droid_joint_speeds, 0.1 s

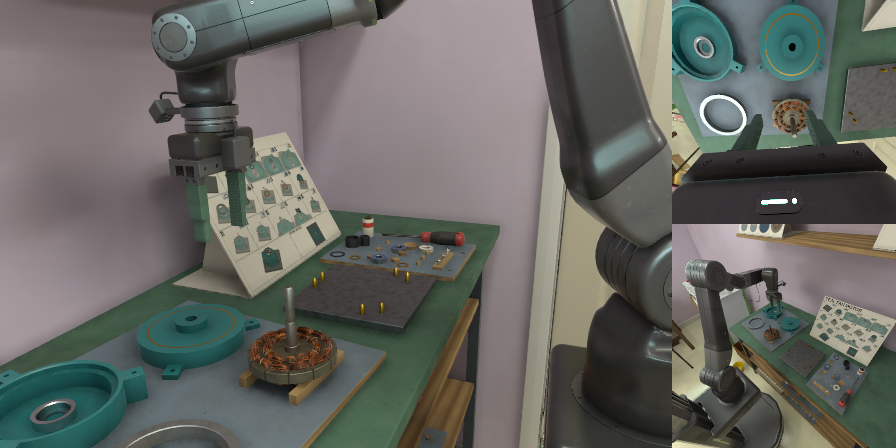R joints -20 33 70 0 77 24, 582 124 221, 0 -1 -100, -5 -100 1, 62. Torso joints 454. Base. Camera 187 648 403, 39 -88 -28, -92 -40 -3

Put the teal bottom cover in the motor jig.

[-0.22, 0.49, -0.46, -0.01, -0.02, 0.24, 0.44, 0.000, 0.000, 0.000, 0.00]
